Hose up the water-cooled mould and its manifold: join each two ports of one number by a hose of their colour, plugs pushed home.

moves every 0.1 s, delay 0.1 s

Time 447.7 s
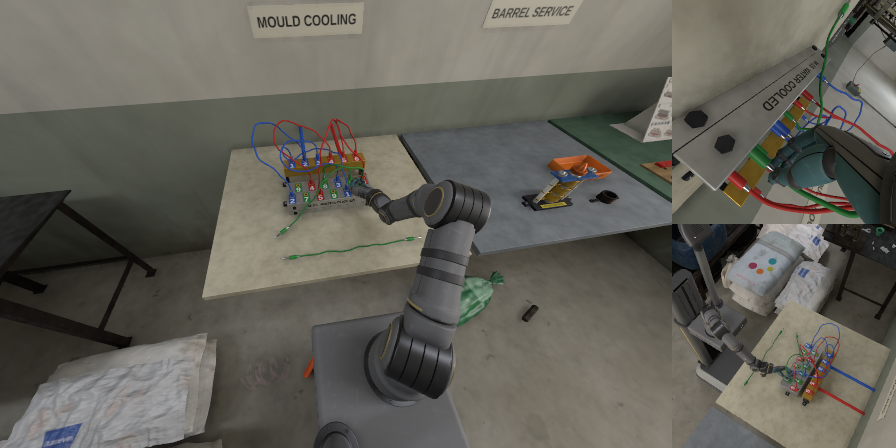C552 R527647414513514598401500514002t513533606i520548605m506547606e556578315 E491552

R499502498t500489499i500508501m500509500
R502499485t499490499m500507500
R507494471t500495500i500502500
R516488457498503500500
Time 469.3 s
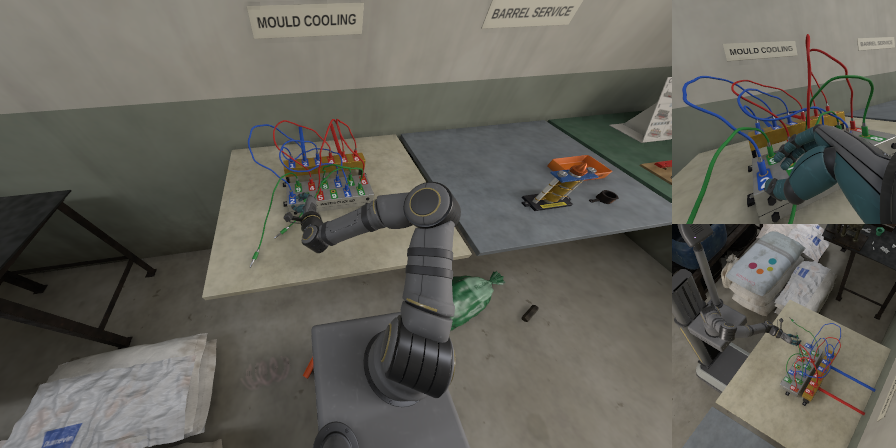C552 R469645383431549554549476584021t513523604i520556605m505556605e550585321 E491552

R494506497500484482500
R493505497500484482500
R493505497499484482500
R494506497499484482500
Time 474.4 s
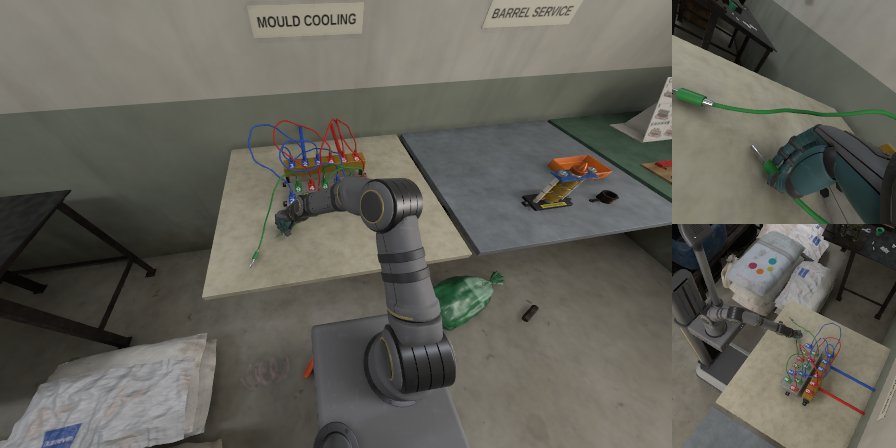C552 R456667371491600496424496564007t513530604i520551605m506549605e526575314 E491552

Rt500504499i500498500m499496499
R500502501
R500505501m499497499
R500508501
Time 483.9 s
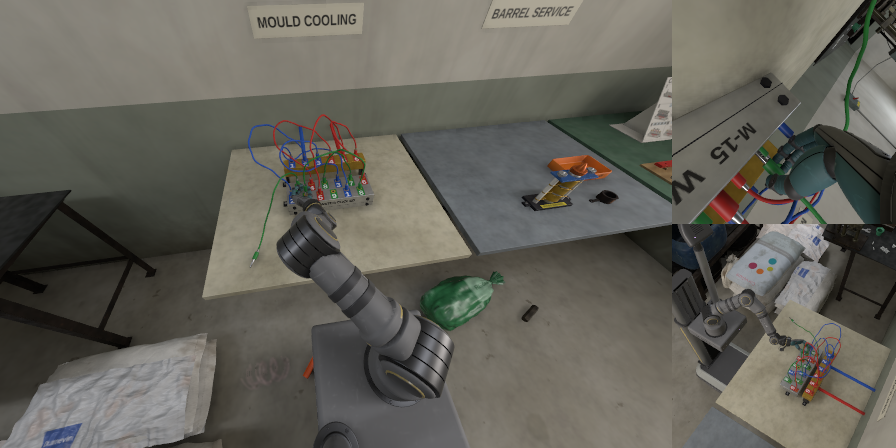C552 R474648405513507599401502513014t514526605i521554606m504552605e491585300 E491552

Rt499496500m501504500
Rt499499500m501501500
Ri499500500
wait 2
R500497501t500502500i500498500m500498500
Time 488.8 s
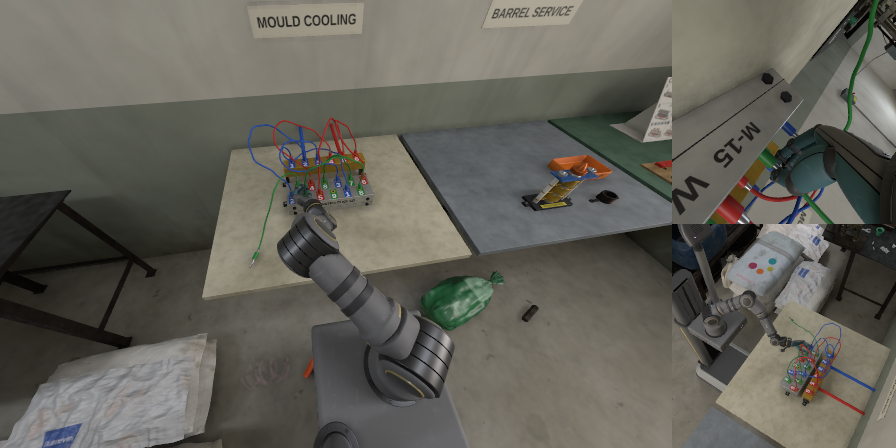C552 R474648406513507599401499513000t513535603i521545605m505541604e491587301 E491552

hold
hold
R499499497t505531481i494482491m498484490
R499499499t503522488i496488494m499491494
R499500500t501503498i498499498m500504499
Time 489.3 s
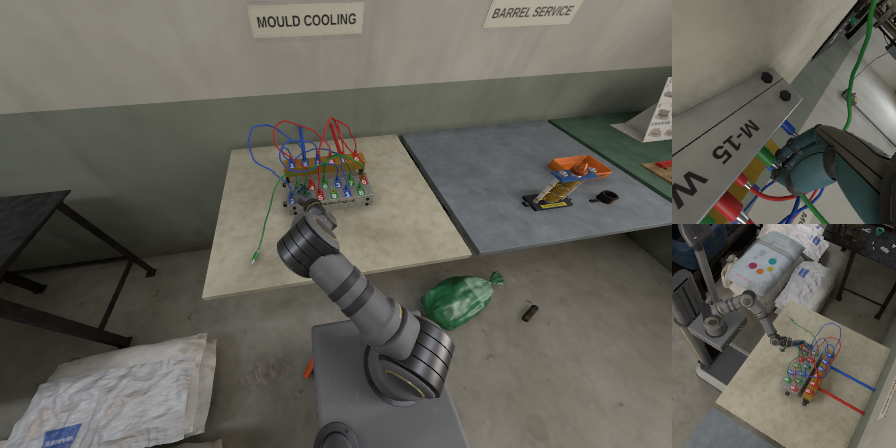C552 R474648406513507599401499514000t513536603i522546605m505541604e491587300 E491552

R500500499t500488502i499508500m500514501
R502497486t500485502i500510500m501516501
R506493470499500500500t499484502i499510500m500515501
R511488455498501501500t500492501i499507500m500506501
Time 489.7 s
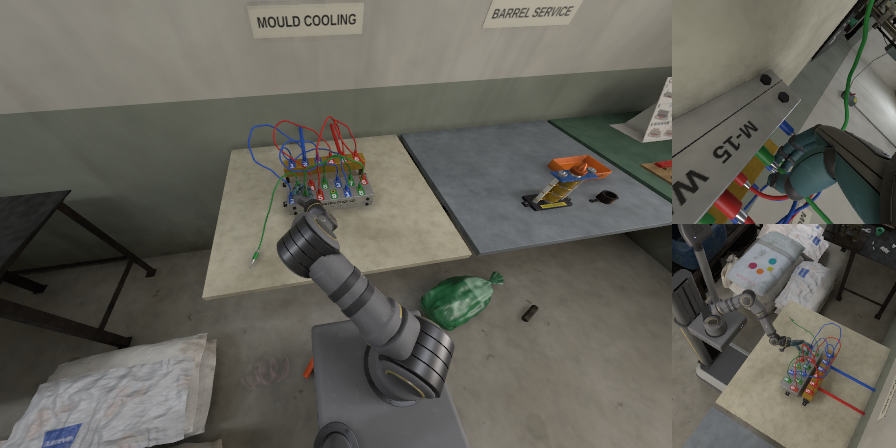C552 R475647404513507599401500513015t513526604i521554605m505554605e491586300 E491552

R514485449495502503500t500498500i499502500m500501500
R505486453490505505500i500499500m500498500
R493490461485507508500
R481494470482509509500
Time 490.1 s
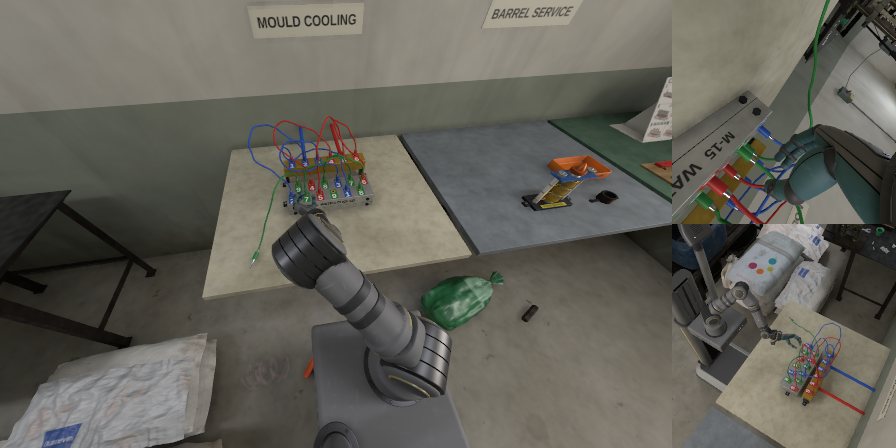C552 R478643387516515598401497517023t513522604i520557605m505557605e493574291 E491552

R475496475480509510500
R472497477479508509500
R471498477478506508500
R469499476478504507500
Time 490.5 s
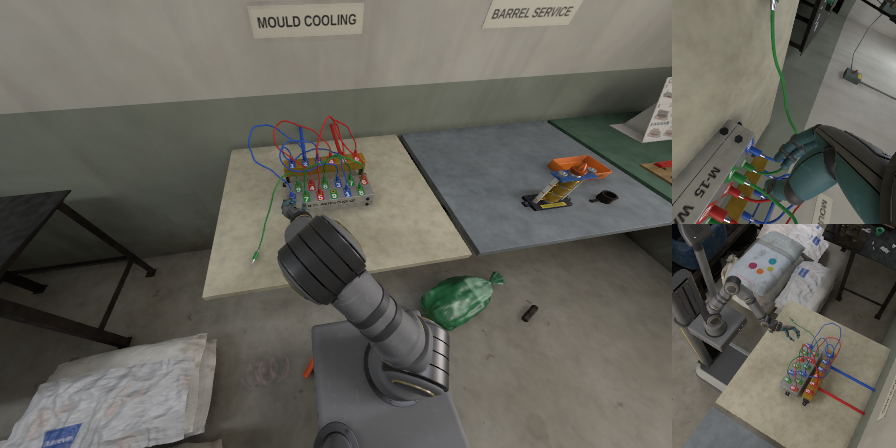C552 R470642378523539589404491528022t513522604i520557605m505556605e499565282 E491552

R469499476477502506500
R469501476477500504500
R470502476476498503500
R471506477476496503500
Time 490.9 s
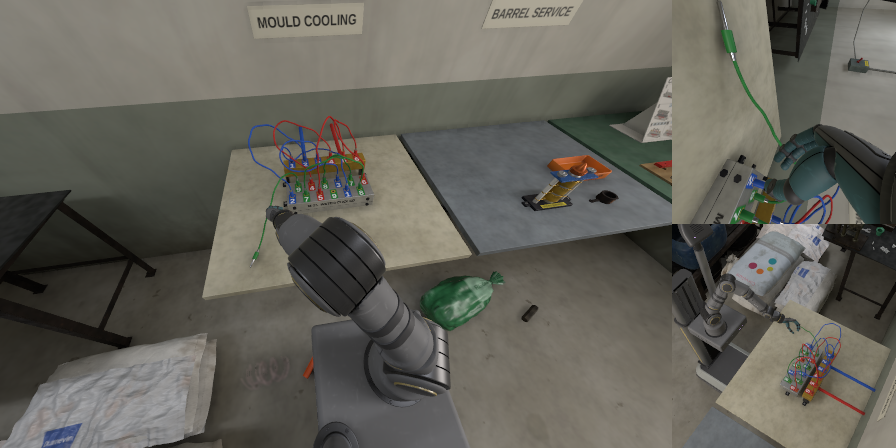C552 R459643369521563575406493532022t513522604i520557605m505556605e503560277 E491552

R474508479477495503500
R476510480477493502500
R478511481478492502500
R479512483478492502500
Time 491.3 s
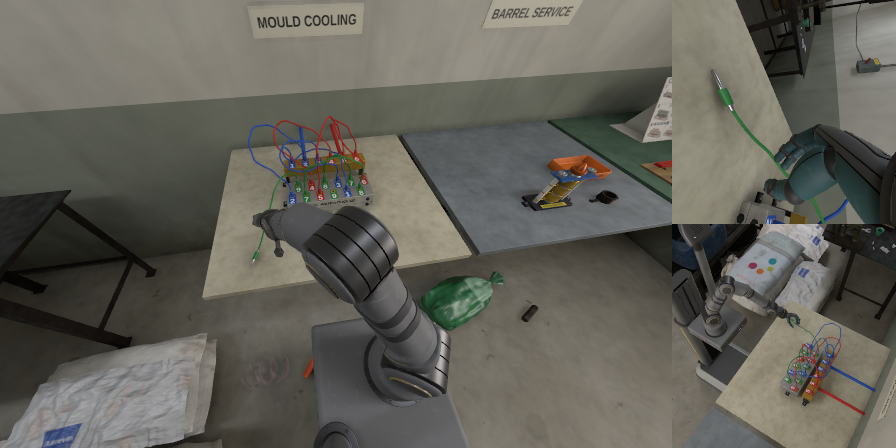C552 R450646360515581556404499527022t513522604i520557605m505556605e507559280 E491552

R481512485478491503500
R482513486478491504500
R484513487478491505500
R485514488478492505500
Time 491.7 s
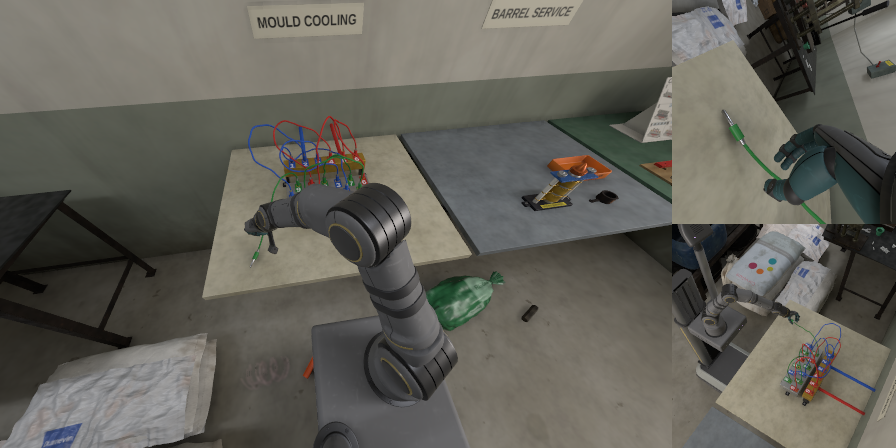C552 R443651354508593535402502517022t513522604i520557605m505556605e513561292 E491552

R486514489478492505500
R486515490478492506500
R487515491478492506500
R489514492480493505500
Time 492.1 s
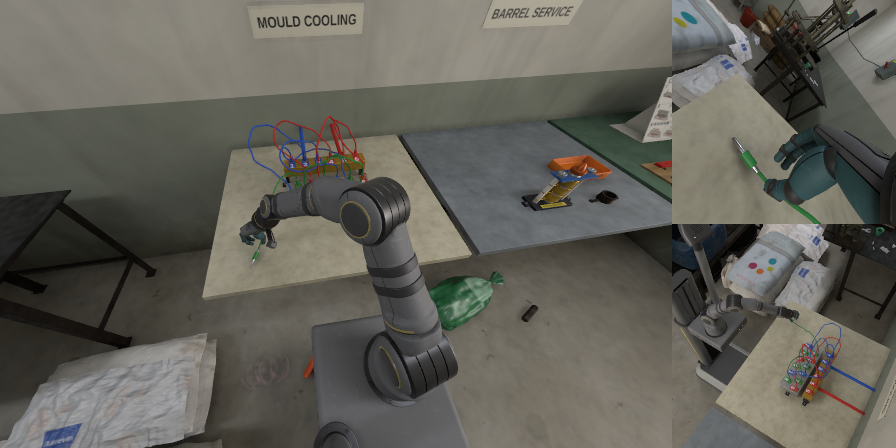C552 R438656349500599510400499508022t513522604i520557605m505556605e517567304 E491552

R491512494484494504500
R494508496490496503500
hold
R499501499498499501500
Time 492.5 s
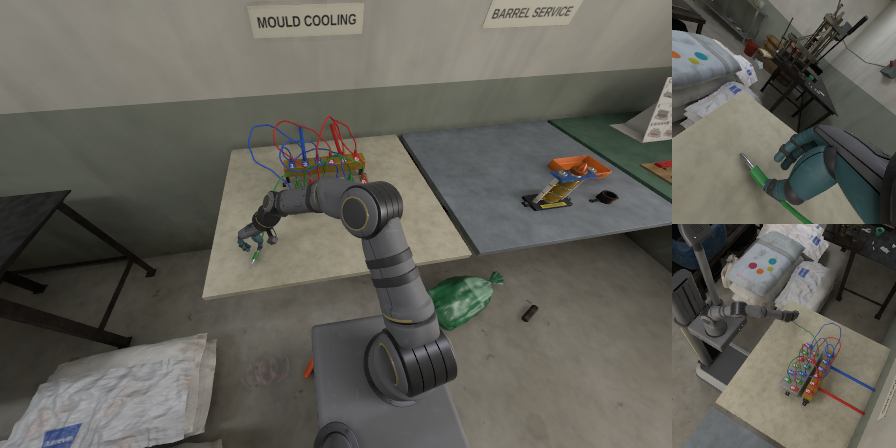C552 R435660346496600492400496501022t513522604i520557605m505556605e518575312 E491552

hold
R500501501
hold
hold
R500504501500503500500
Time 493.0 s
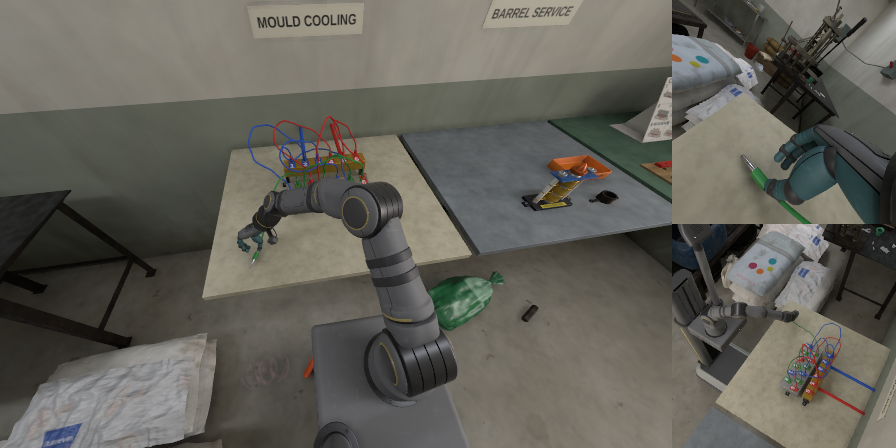C552 R435660346495600491400495501022t513522604i520557605m505556605e518576313 E491552

R500508500500507499500
R501512500500510499500
R501514500500510499500
R501516500500507500500
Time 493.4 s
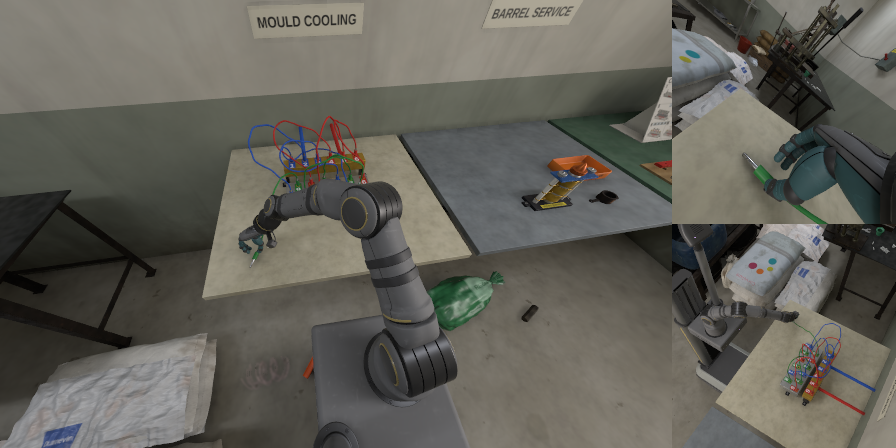C552 R435663345495600492400496509022t513522604i520557605m505556605e518575312 E491552

R500515500500504500500
R500512500500502500500
hold
hold
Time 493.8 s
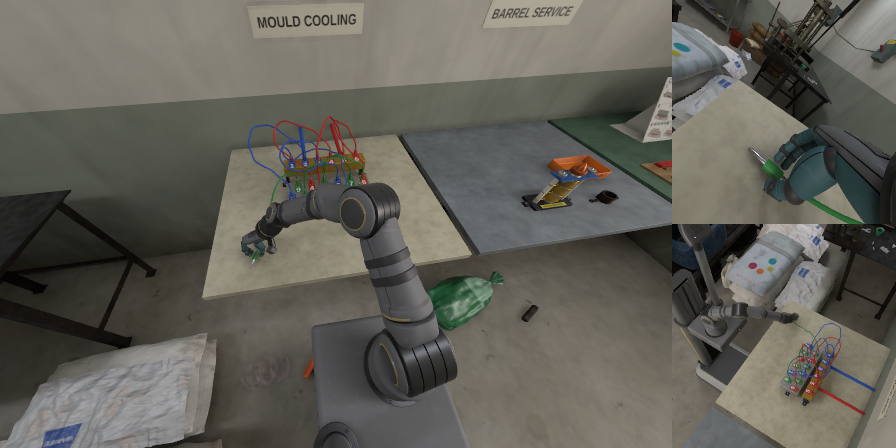C552 R435667345495600492401496514022t513522604i520557605m505556605e517577313 E491552

hold
Rt500502500i500499500m500498500
Rt500505500i500496500m500495500
hold
Rt500504500i500496500m500495500
Rt500504500i500496500m500495500
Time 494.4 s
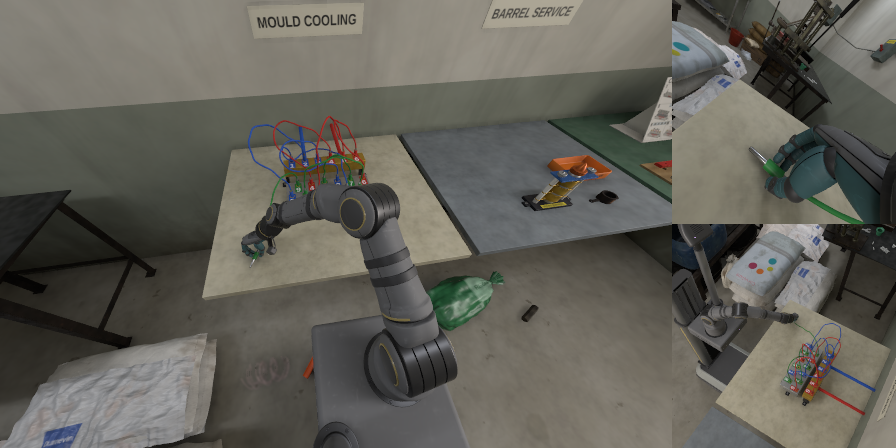C552 R435668345495600492401496514015t513525604i520554605m505553605e517577313 E491552

Rt500504500i500496500m500495500
Rt500499500i500501500m500497500
Rt500504499i500499500m500499499
Rt500509497i499498499m500498498
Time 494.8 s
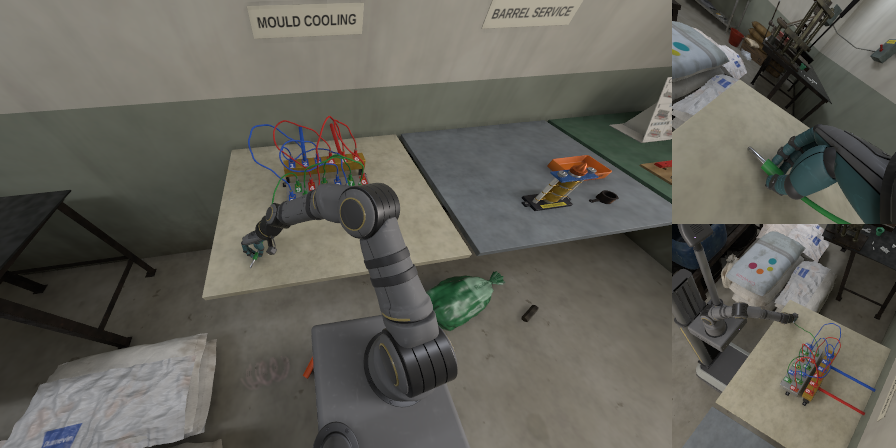C552 R435668345495600492401496514011t513526605i520551605m505549606e517577313 E491552

Rt501513496i499495499m500496498
Rt501511497m500495498
Rm499494498
Ri499494498
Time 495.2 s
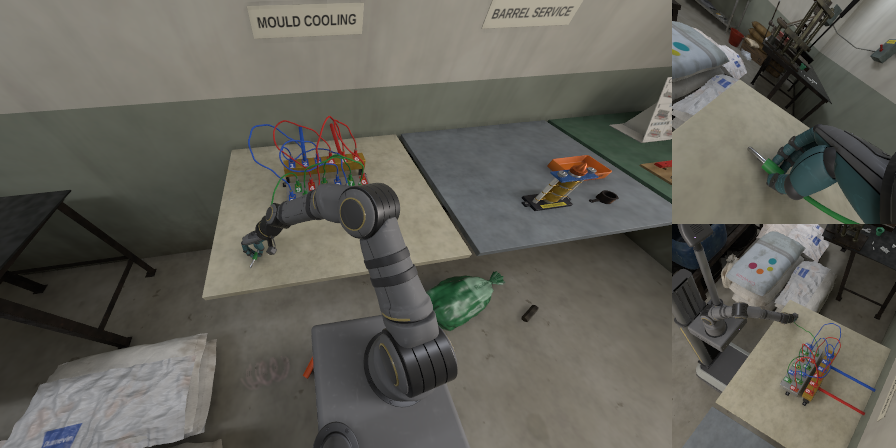C552 R435668345495600492401496514009t513529604i520552605m506550605e517577313 E491552

R500504501t500510497m499494497
R500507501
R500509501
R500508500
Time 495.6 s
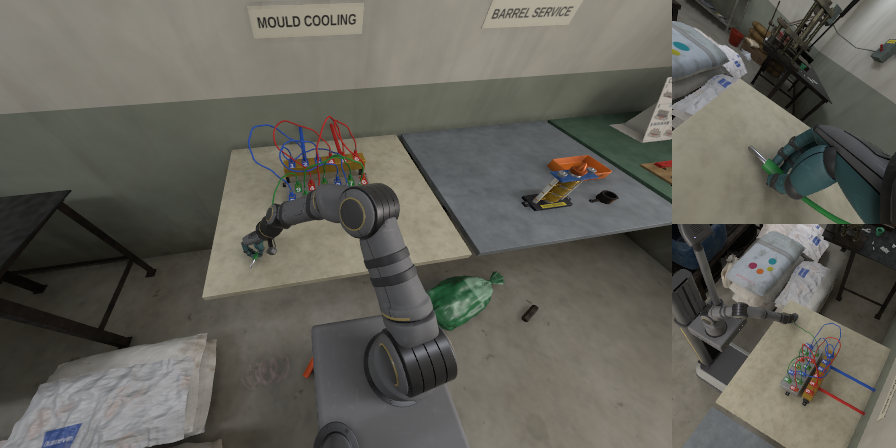C552 R435668345495600492401496514009t513528604i519551605m505549605e517577314 E491552

R500508500
R500507500
hold
hold
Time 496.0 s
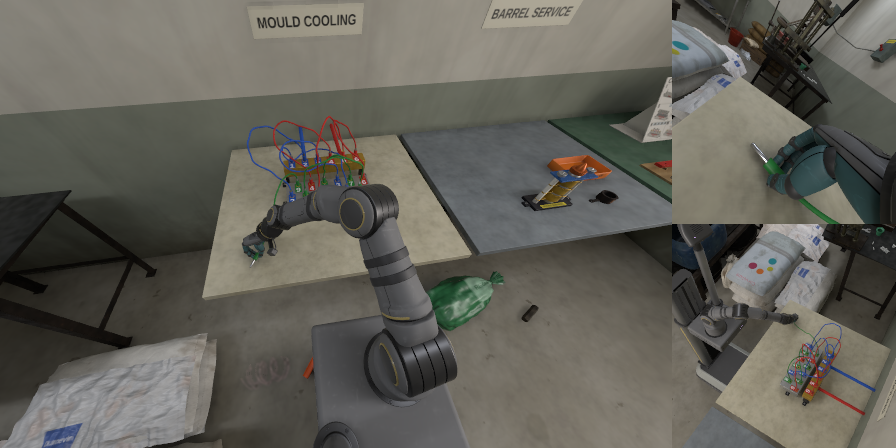C552 R435669346495600492401496514009t513528604i519551605m505549605e517578314 E491552

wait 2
R499506500t501517494i499493498m500492496
Rt502523490i499490496m500489494
R499505499501500500500
R499502498507500498500t502523490i499489496m499488494
R499498497514500496500
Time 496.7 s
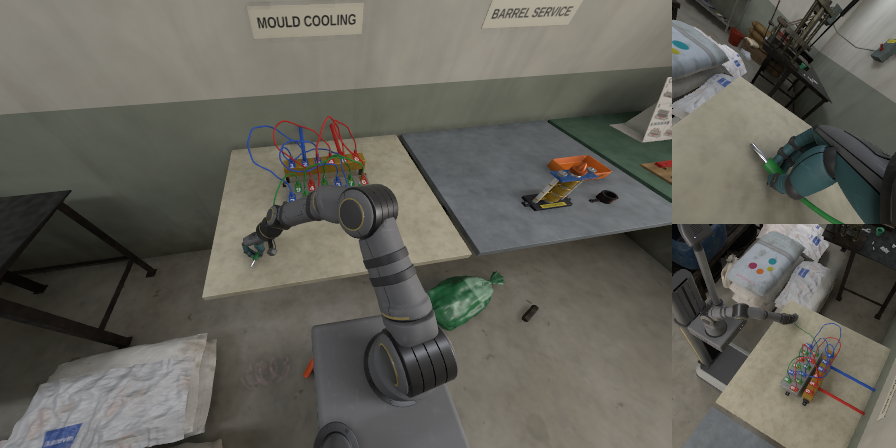C552 R435669346495600493401496514008t513529604i520550605m506549605e517578314 E491552

R499493495520500494500
R499488495523500493500
R498480495523500493500
R498475496522500494500
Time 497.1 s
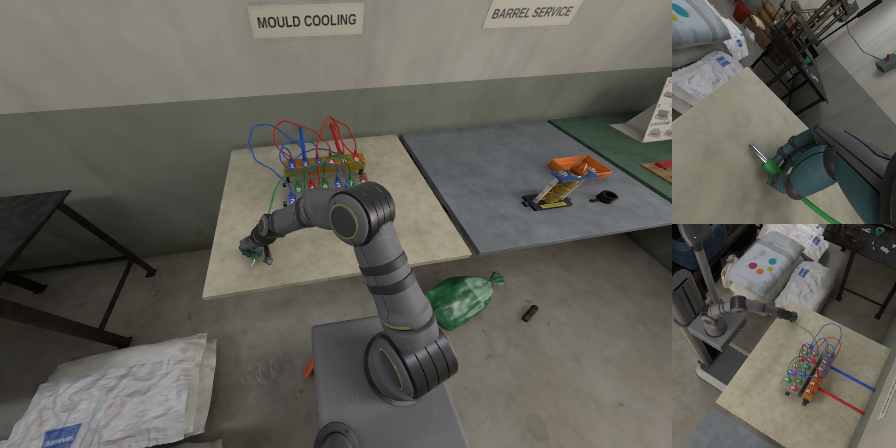C552 R435667344502599515401499514008t513529604i521550605m505549605e513572307 E491552

R498478497515500496500
R499487499508500498500
hold
hold
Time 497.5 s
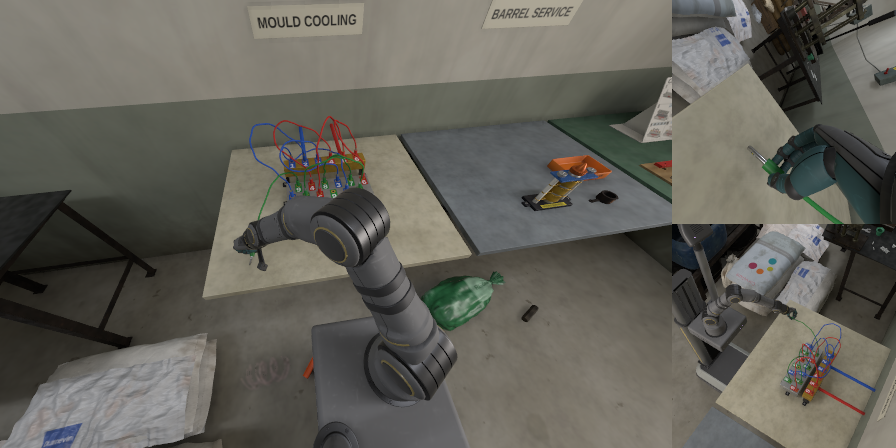C552 R435660344506595532401501514008t513529604i521550605m505549605e508565294 E491552

hold
R513494502506498499500
R527487503512497498500
R540480503518495497500
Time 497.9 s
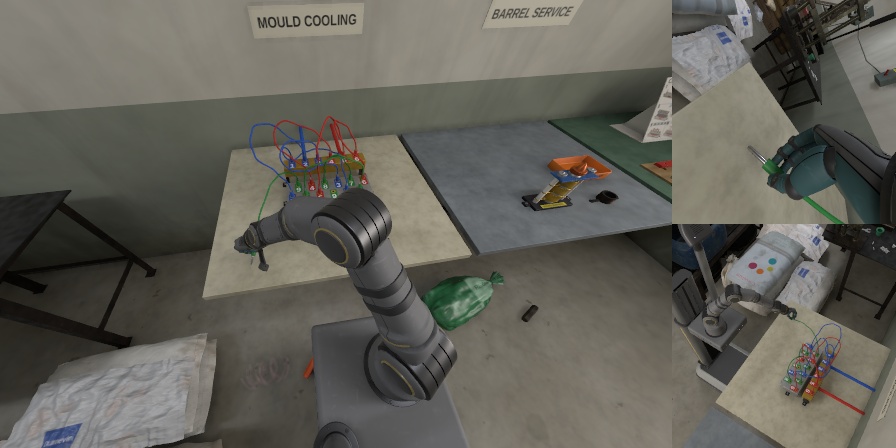C552 R437659344506593535401502513008t513529604i521550605m505549605e508564293 E491552

R545478503520495496500
R547477505521495496500
R549477506522496496500
R551477509522496497500t504523490
